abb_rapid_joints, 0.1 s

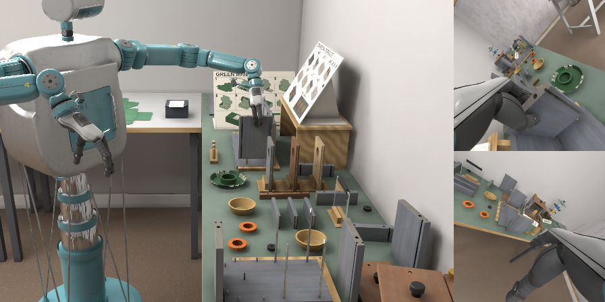R joints 103 74 -91 125 66 -71 55, 460 -311 301, 0 0 -100, 100 0 0, 96, tips 15 -12 123, 21 106 124, 4 106 125. L joints 68 77 -69 65 123 -64 -78, 472 531 195, 10 5 -99, -60 80 -2, 13, tips 15 -32 124, 21 -59 126, 4 -60 125. Torso joints 378. Base. Camera 1353 -1104 788, -49 79 -36, 85 53 2
T_ROB_R: MoveAbsJ [102.8,74.0,-91.5,124.6,66.0,-71.1,54.6], vmax, fine, tool0;
T_ROB_R: g_MoveTo 96.0;
T_ROB_R: Set_thumb [15.0,-12.0,123.1];
T_ROB_R: Set_index [21.2,105.6,124.2];
T_ROB_R: Set_middle [4.0,106.3,125.3];
T_ROB_L: MoveAbsJ [68.0,76.7,-69.3,65.3,122.6,-64.5,-77.8], vmax, fine, tool0;
T_ROB_L: g_MoveTo 13.1;
T_ROB_L: Set_thumb [15.1,-31.6,124.4];
T_ROB_L: Set_index [20.7,-58.9,125.6];
T_ROB_L: Set_middle [3.9,-60.4,125.1];
Set_torso [377.8];
Set_base [0.0,0.0,0.0];

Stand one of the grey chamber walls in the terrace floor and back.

T_ROB_R: MoveAbsJ [102.8,74.0,-91.5,124.5,66.0,-71.1,54.6], vmax, fine, tool0;
T_ROB_L: MoveAbsJ [67.9,75.1,-69.2,62.4,122.7,-65.7,-79.3], vmax, fine, tool0;
T_ROB_L: g_MoveTo 0.0;
T_ROB_L: Set_thumb [17.5,-49.5,118.4];
T_ROB_L: Set_index [20.1,-45.7,120.7];
T_ROB_L: Set_middle [4.3,-55.9,123.0];
Set_base [0.0,0.2,0.0];
